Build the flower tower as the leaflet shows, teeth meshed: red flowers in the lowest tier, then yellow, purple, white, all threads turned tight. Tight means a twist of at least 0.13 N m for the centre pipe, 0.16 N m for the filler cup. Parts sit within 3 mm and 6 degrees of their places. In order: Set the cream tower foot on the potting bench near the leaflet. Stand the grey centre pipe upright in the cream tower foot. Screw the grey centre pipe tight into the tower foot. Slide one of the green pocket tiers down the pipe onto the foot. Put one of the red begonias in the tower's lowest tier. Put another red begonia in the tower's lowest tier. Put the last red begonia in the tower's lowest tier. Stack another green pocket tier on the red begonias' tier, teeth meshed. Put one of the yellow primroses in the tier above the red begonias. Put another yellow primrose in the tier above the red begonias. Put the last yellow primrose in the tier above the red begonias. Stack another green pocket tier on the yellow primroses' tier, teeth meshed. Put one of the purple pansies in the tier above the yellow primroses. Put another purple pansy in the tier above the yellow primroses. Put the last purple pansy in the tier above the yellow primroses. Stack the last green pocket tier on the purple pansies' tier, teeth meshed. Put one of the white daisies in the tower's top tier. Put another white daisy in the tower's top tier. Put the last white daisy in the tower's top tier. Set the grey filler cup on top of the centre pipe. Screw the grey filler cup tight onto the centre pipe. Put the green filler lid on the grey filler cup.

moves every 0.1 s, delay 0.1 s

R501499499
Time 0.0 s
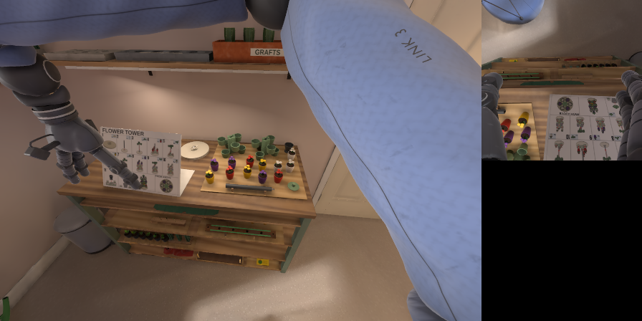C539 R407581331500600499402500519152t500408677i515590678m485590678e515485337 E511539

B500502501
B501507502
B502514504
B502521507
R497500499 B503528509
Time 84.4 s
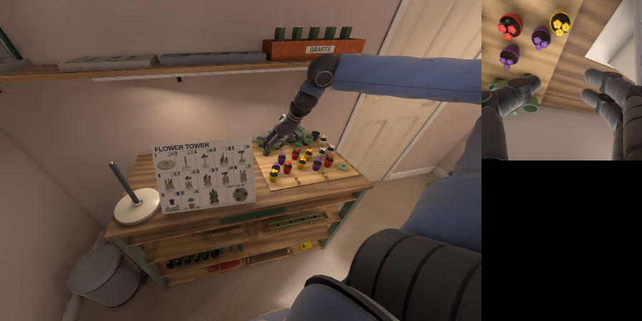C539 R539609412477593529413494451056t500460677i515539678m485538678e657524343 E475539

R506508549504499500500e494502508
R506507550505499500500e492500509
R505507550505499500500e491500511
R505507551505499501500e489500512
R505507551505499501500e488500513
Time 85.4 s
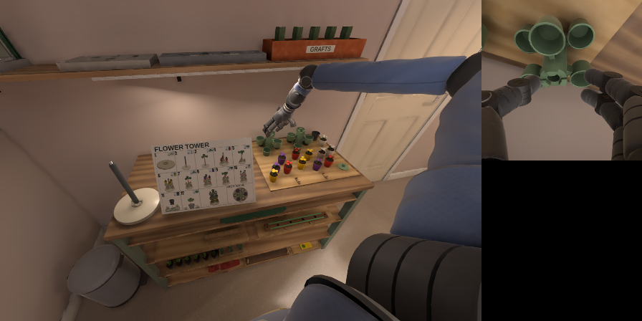C539 R547620467474589538416499446056t500460677i515539678m485538678e644522356 E475539

R501501517e496512507
R499499507e499510504
R498497502e500506502
Re500503501
hold
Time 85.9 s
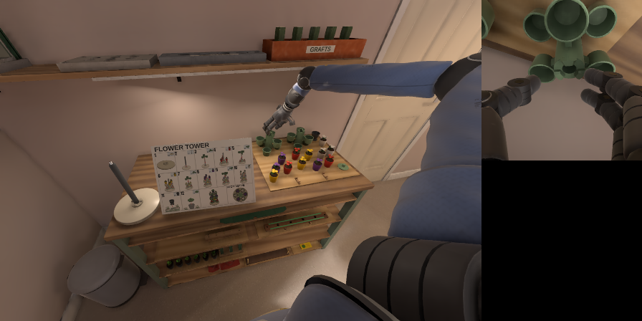C539 R547621474474588540416500445056t500460677i515539678m485538678e641525359 E475539

hold
hold
R500497498
R500496498
hold
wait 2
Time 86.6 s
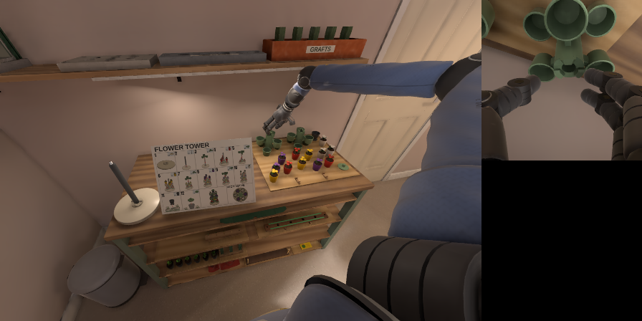C539 R547621474474588541416500445056t500460677i515539678m485538678e642525359 E475539

R496502498
R494507496500500501500i500499500
R495513497t500503499i500497499m500497499e501515503
R497517498t500502500i500498500m500498500e502523504
R499517499t500503500i500498500m500497500e502520503
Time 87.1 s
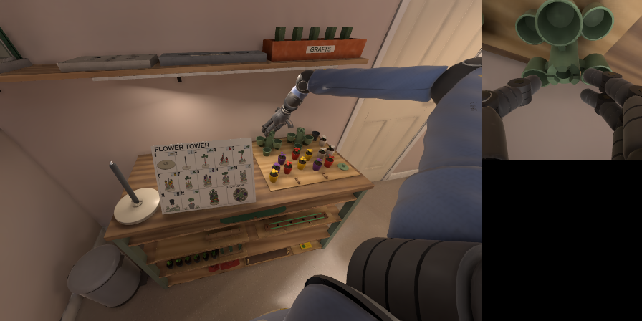C539 R545627473473588540416500445052t500462676i515537678m485537678e642530360 E475539

R499513498t500499500i500501500m500501500e501514502
R499507498t500499500i500499500m500501500e500511502
R499502499t500499500i500499500m500501500e501510501
R500501498i500499500
hold
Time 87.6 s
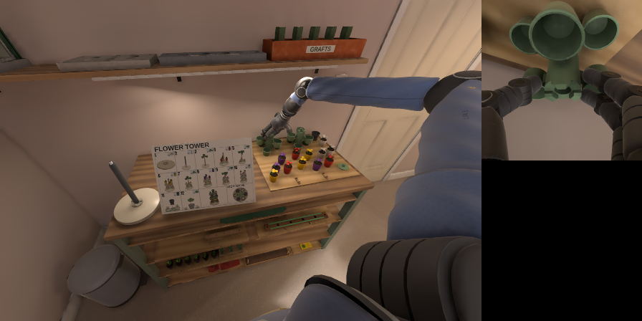C539 R545632473473587540416500445052t500462676i515536678m485537678e642535361 E475539

hold
Rt500504500i500496500m500496500
Ri500495500m500495500
Rt500504500
Rt500504500i500495500m500495500
Rt500504500i500495500m500495500
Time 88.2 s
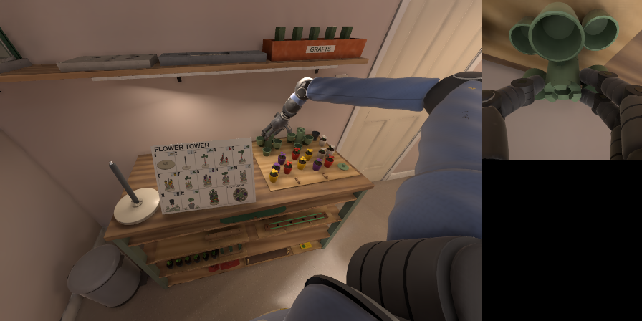C539 R545632473473587540416500445044t500466676i515532678m485533678e643535361 E475539

Rt500499500i500499500m500500501
Rt500503499i500499499m500499499
Rt500506499i500496499m500496499
Rt500509498i500494499m500494498
R499498499i500494499
Rt500509498i500493499m500493499
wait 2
R500492499m500493498
R500485497
R499480487500499500500
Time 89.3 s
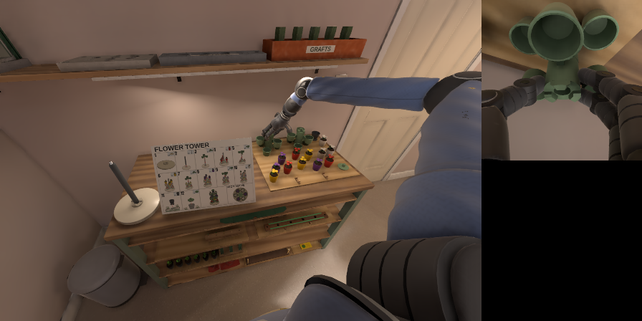C539 R545631473473587540416500445039t500468676i515530678m485531678e642535361 E475539

R499476475499499500500
R499476463498499500500
R498480453497499500500e517499483
R499482449496498500500
R499482450496498500500
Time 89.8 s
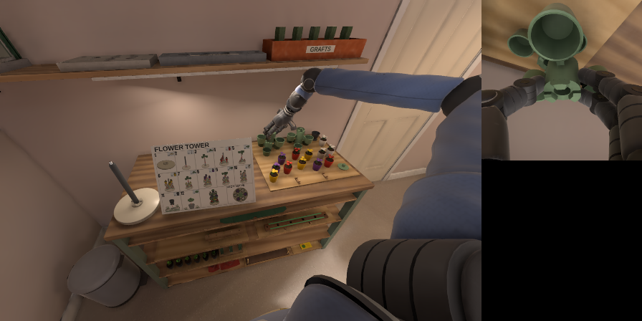C539 R545621458472588538417498444039t500468676i515530678m485530678e650534353 E475539

R498482450496498500500
R498482449496498499500
R499482448496498499500
R498481449496498500500e514503483
R499481449495498500500
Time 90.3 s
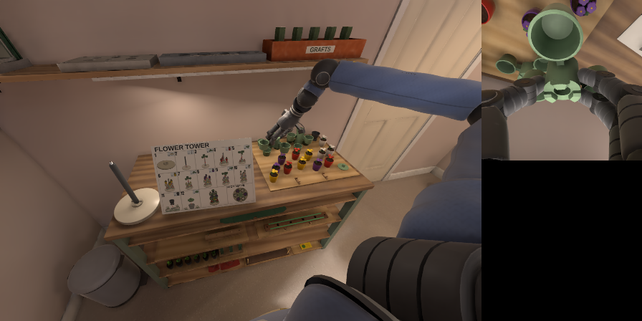C539 R545611430471590532419496441039t500468676i515530678m485530678e659538343 E475539

R498481448495498500500
R497482450496498500500
R496482451496498500500
R492482455496498500500
R486482459496498499500
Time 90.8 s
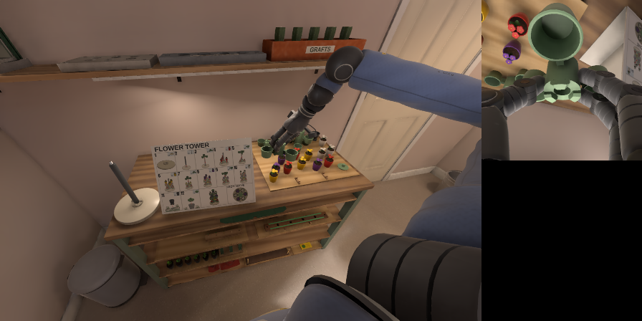C539 R544601400470592526421491439039t500468676i515529678m485530678e666540336 E475539

R479481463497498499500e496486505
R474480467497498500500e492482508
R468480472497498500500e487478514
R463480477498498500500e481474519
R457480482499497501500e476469520
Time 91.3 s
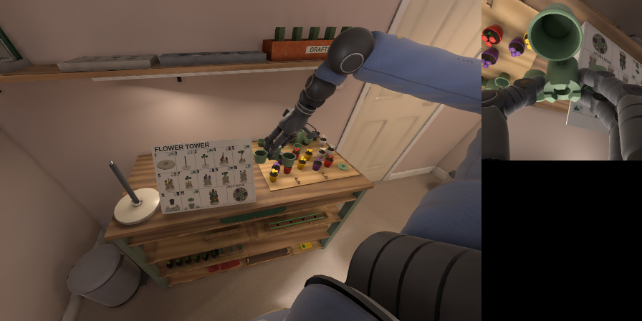C539 R531591383470593521423490437039t500468676i515529678m485530678e658527343 E475539

R453479485499497501500
R451479486499498501500
R450480486499498501500e464466522
R450480487500497501500
R450481488
